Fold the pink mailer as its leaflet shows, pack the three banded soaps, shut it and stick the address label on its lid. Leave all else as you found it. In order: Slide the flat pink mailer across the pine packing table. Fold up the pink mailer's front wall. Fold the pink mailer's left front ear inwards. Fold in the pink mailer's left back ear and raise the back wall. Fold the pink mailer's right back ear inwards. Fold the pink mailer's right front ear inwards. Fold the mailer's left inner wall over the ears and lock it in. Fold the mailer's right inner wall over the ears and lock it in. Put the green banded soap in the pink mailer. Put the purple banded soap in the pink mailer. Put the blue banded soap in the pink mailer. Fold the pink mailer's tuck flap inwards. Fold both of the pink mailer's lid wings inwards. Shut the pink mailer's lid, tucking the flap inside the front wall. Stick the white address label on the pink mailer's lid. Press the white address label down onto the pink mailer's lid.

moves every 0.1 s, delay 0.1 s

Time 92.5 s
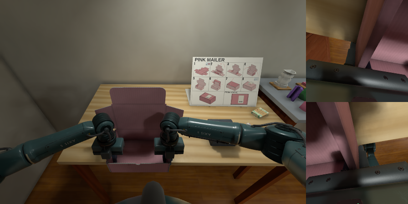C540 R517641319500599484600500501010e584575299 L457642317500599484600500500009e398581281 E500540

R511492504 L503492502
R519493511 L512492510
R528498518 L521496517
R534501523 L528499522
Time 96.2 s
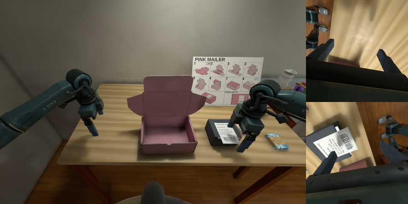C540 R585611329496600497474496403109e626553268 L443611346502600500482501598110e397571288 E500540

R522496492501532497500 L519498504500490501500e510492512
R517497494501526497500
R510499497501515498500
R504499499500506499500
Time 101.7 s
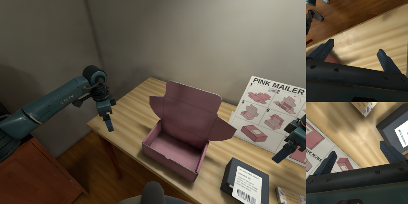C540 R623610311500600500410500457109e635541239 L451610349500600500464500593110e404569293 E500540

R558502472500521500500
R558502472499520500500
R558502472499520499500
R557506472500520499500e499497489
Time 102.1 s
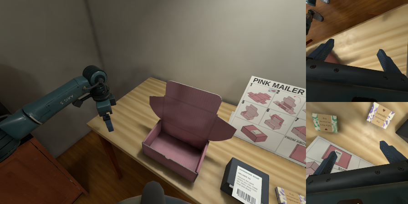C540 R647611299499600500401499486109e635534229 L451610349500600500464500593110e404569293 E500540

R551518475500518500500
R541530480500515500500
R523537489
R507534496500503499500
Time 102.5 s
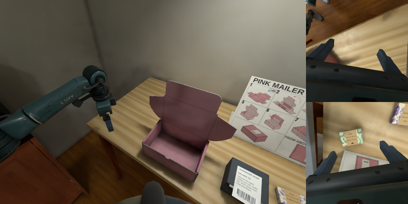C540 R670619287499600500401499514109e635536229 L451610349500600500464500593110e404569293 E500540

R499522500
hold
hold
hold
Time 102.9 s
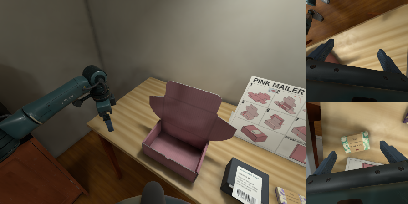C540 R671627287500600500401500515109e635537232 L451610349500600500464500593110e404569293 E500540

hold
R502513499
R503526499500501500500
R502533499
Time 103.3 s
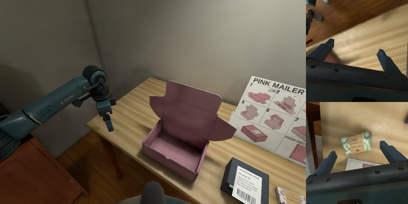C540 R671630287500600500401500515109e636538232 L451610349500600500464500593110e404569294 E500540

R501530499500501500466
R500519499
R499508500
hold
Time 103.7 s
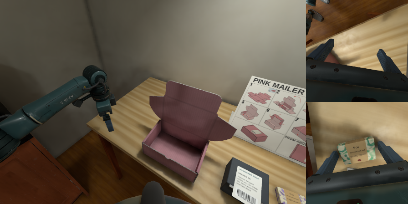C540 R672640287500600500401500516095e635543237 L451610349500600500464500593110e404569293 E500540

hold
hold
hold
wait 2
R501486500
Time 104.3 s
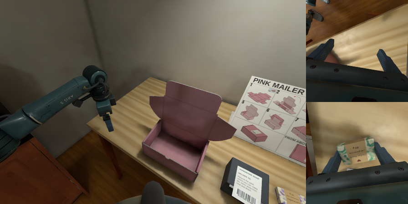C540 R671640287500600500401500516079e635543238 L451610349500600500464500593110e404569293 E500540

R501470500
R500453501
R496445501500499500500
R484446503500496500500
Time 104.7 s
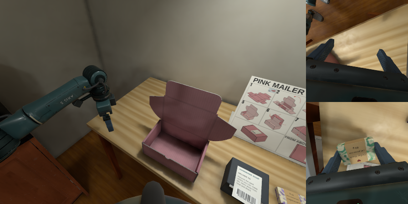C540 R671626287500600500401500516079e635538233 L451610349500600500464500593110e404569293 E500540

R468455505500492500500e497486476
R452473507500489501500e497491481
R442490508500488501500e498495489
R437499508499487501500
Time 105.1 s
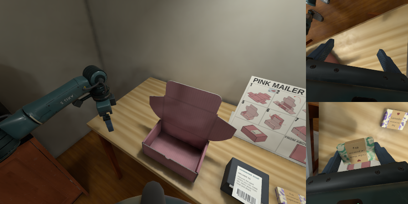C540 R656611289500600500400500504079e634532223 L451610349500600500464500593110e404569294 E500540

R436500509500486501500
R436500509500486501500
R437500509500486501500
R437499509500486500500
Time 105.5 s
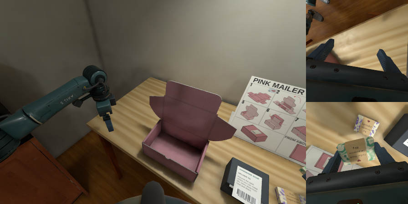C540 R630611293500600500401500484079e634531223 L451610349500600500464500593110e404569294 E500540

R438499509500487500500
R438499508500487501500
R438500508500486501500
R437500509500486500500
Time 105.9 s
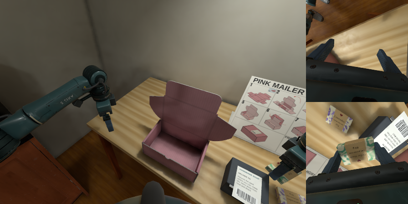C540 R603611297500600500406500465079e635536231 L451610349500600500464500593110e404569293 E500540

R438499510500486500500
R438499510500486501500e490529550
R438499511501487501500e484528554
R439499516501487500500e476528560
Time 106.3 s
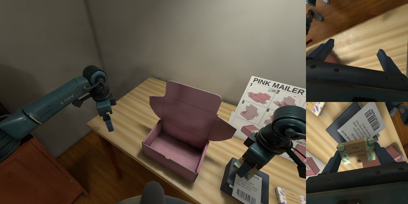C540 R574611302500600500416500445079e631551256 L451610349500600500464500593110e404569293 E500540

R441499520500487500500e469526561
R443500526500488500500e462522560
R445500530500489500500
R447500533500490500500
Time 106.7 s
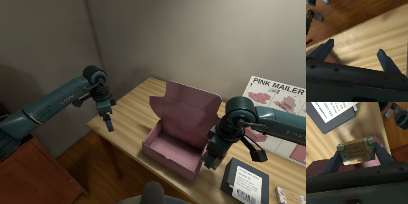C540 R552611311500600500426500433079e621558275 L451610349500600500464500593110e404569293 E500540

R448499536501490501500
R449500538501490501500
R449500539501490501500
R450501538501490500500
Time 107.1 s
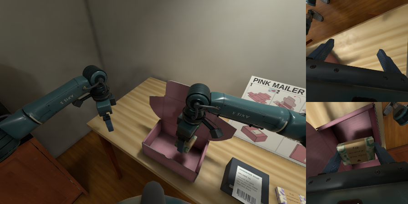C540 R531611326500600499436500423079e601563294 L451610349500600500464500593110e404569293 E500540

R453502536501491500500
R464508527501493501500
R478514517501496501500
R491512508
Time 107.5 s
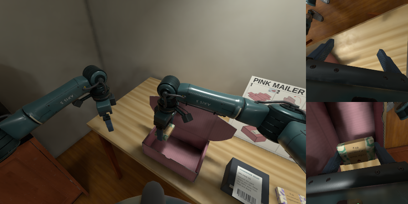C540 R514613339500600500445500416079e581563304 L451610349500600500464500593110e404569293 E500540

R498505503500499501500
hold
R501500500500500500500
R500501499
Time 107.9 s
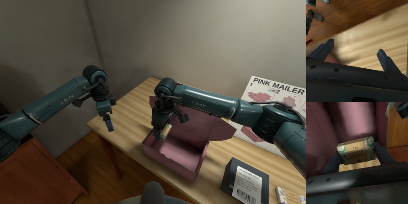C540 R512616341499600500446500416079e578564305 L451610349500600500464500593110e404569293 E500540

R498510499
R496521498
R497532499
R498537500500501500500
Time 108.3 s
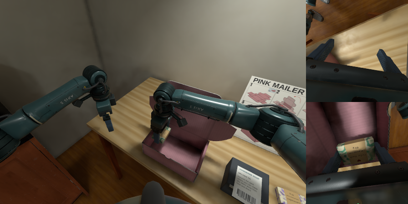C540 R512622340500600500446500416079e577566305 L451610349500600500464500593110e404569293 E500540

R500534500
R500528500500500500500
R500523500
R499521499500500500511
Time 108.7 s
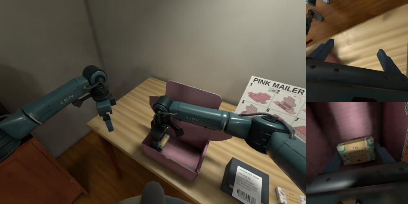C540 R512635340500600500446500416079e575571303 L451610349500600500464500593110e404569293 E500540

R499512500
R500505500
hold
R501498500
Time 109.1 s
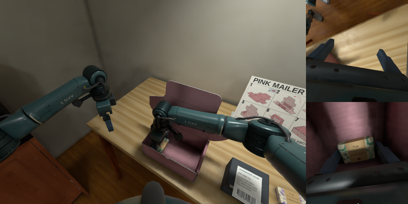C540 R511640340500600500446500416090e574574302 L451610349500600500464500593110e404569293 E500540

R500485500
R500470500
R500454500
R503445499500501500517
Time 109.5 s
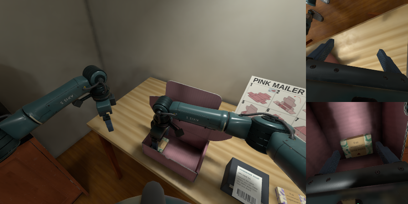C540 R511632340500600500446500416090e575571303 L451610349500600500464500593110e404569293 E500540

R514448491500506499500
R527459480499511499500
R540477470499517500500
R548492464500522500500
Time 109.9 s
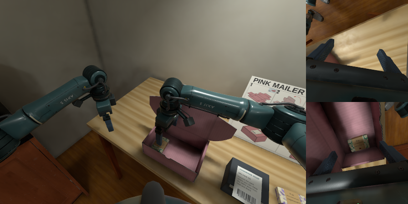C540 R519612335500600500437500422107e583563304 L451610349500600500464500593110e404569293 E500540

R552501460499524500500
R553501460499524500500
R553502460499524500500
R553502461499523500500
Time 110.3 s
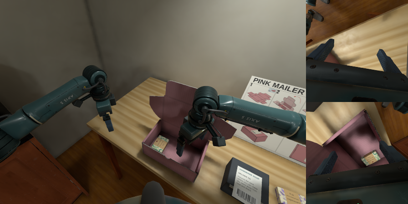C540 R540611319500600500415500448107e605563291 L451610349500600500464500593110e404569293 E500540

R554502463499523500500
R556501467499522499500
R558501471499522499500
R559500475499521500500
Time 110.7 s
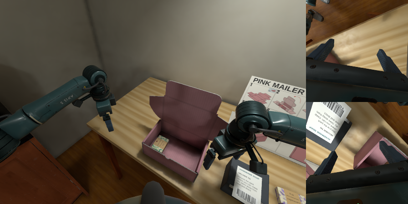C540 R563611304500600500403500478107e625558269 L451610349500600500464500593110e404569293 E500540

R560501477499520500500
R561501480499519500500
R562501481499519500500
R562500482499519500500
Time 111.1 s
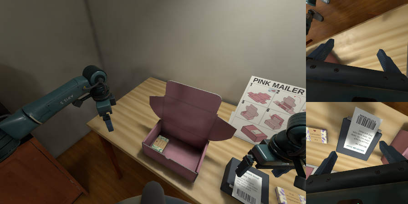C540 R588611295500600500400500506107e635543242 L451610349500600500464500593110e404569293 E500540

R562501482500519500500
R560504483500518499500e494475463
R553517484500516499500e495486477
R542529487500513500500e498495491
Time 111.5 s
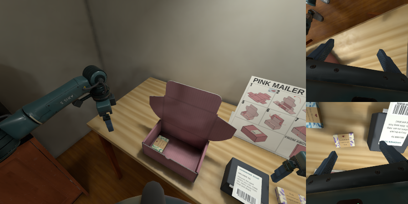C540 R616614286500600500406500535107e634528221 L451610349500600500464500593110e404569294 E500540

R525536492499508500500
R509534497
R500521500
R499508500
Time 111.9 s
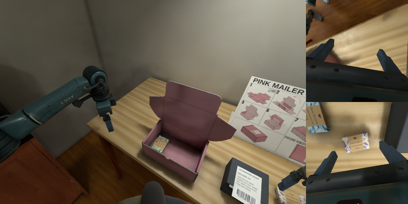C540 R623626284499600499409500541107e634530223 L451611349500600500464500593110e404569293 E500540

R499500500
hold
hold
hold
R502513502
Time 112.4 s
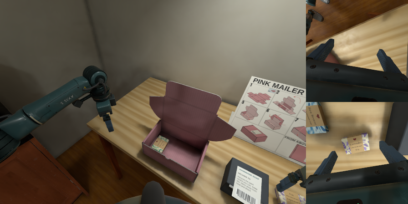C540 R623627284500600499409500541107e634530224 L451611349500600500464500593110e404569293 E500540

R504526503500501500500
R503533502
R501529501500501500468
R500519499
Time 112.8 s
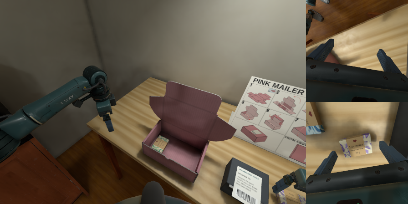C540 R624636285500600499409500542107e635534228 L451611349500600500464500593110e404569293 E500540

R500508500
R500502500
hold
hold
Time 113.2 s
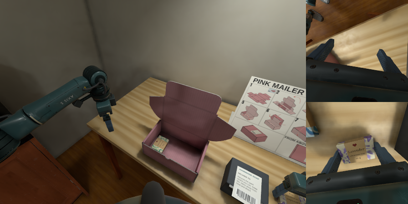C540 R624641285500600499409500542080e635536231 L451611349500600500464500593110e404569293 E500540

R500485500
R500469500
R500452501
R496444502500498500500
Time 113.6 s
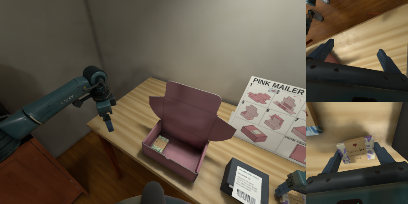C540 R624635285500600499409500542079e635533228 L451611349500600500464500593110e403569293 E500540

R482446506500491500500e496490483
R465457510500484500500e499502496
R450475514500478500500
R441491517500474501500
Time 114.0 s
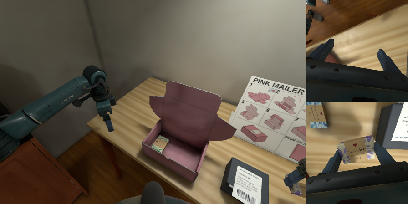C540 R616613287500600500405500532079e634528222 L451610349500600500464500593110e404569294 E500540

R437499518500473501500
R437500518500473500500
R438500518501473500500
R438499518501473501500e488536560
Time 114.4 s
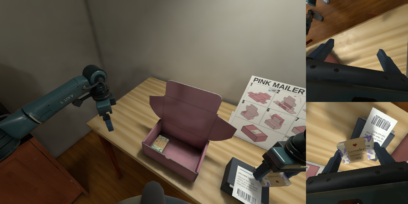C540 R591611294501600499400501494079e635540238 L451610349500600500464500593110e404569294 E500540

R439499520500473501500e479537564
R440499524500474500500e472534566
R441501527500475501500
R443500532501476501500
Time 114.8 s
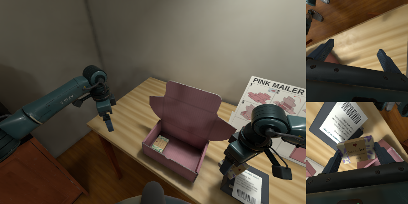C540 R565611303501600499410500457079e628556264 L451610349500600500464500593110e404569293 E500540

R445500536501478500500
R447499539501479500500
R449500540500480501500
R452502538500481501500
